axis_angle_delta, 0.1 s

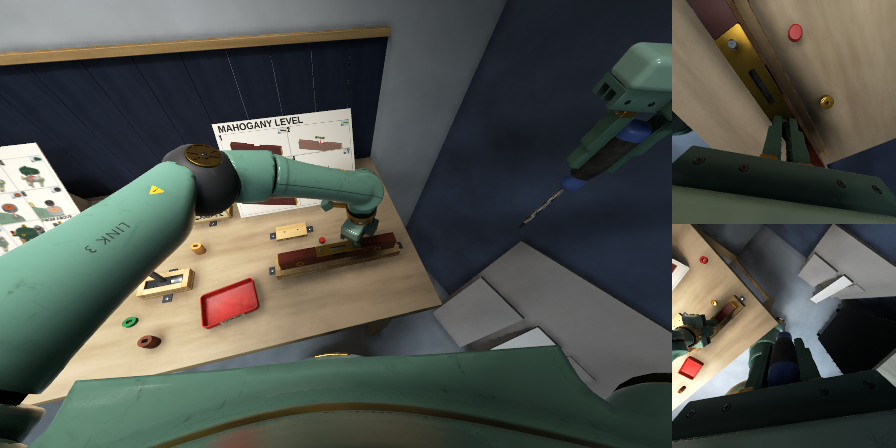R 333 -373 432, 0 -2 -100, -30 -95 2, 29. L 433 -85 84, 0 -1 -100, 83 -56 1, 8. Base. Head -4 54. Camera 108 -5 628, 58 -4 -81, -6 -100 0

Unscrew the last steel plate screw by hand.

right position: 0.0 0.0 0.0; gripper: 0.0
left position: 0.1 0.0 0.1; rotation: 0.00 0.00 1.00 17.0; gripper: 0.0
base: 0.0 0.0 0.0
head: -0.1 0.0
